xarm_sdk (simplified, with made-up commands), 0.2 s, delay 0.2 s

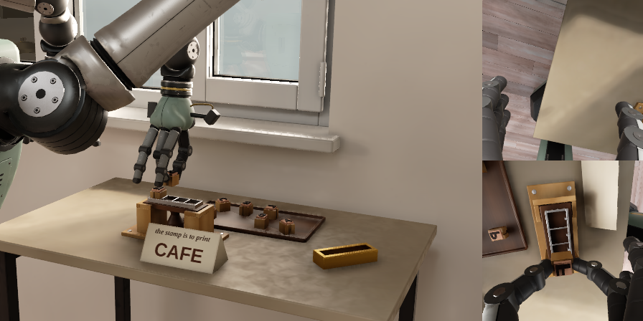R 412 -287 126, -12 3 -99, -97 23 12, 20, tips 0 -20 144, 23 79 145, 0 18 146, -23 79 145. L 538 0 152, 0 0 -100, 0 -100 0, 126, tips 0 76 145, 23 -74 147, 0 -74 147, -23 -74 147. Camera -778 -679 461, 95 20 -24, 22 -98 2
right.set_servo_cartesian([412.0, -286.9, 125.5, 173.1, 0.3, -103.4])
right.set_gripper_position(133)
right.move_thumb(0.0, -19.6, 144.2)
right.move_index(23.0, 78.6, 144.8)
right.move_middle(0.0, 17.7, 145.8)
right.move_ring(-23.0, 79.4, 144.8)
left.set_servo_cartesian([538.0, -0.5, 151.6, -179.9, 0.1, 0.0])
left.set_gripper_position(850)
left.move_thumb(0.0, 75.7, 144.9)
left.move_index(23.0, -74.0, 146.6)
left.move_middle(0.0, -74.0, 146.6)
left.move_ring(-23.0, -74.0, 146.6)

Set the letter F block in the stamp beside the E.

right.set_servo_cartesian([410.0, -285.6, 123.5, 172.5, 0.8, -101.9])
right.set_gripper_position(32)
right.move_thumb(0.0, -4.4, 137.9)
right.move_index(23.0, 78.1, 145.0)
right.move_middle(0.0, -5.3, 135.8)
right.move_ring(-23.0, 79.2, 145.0)
left.set_servo_cartesian([538.0, -0.6, 151.1, -180.0, 0.0, 0.0])
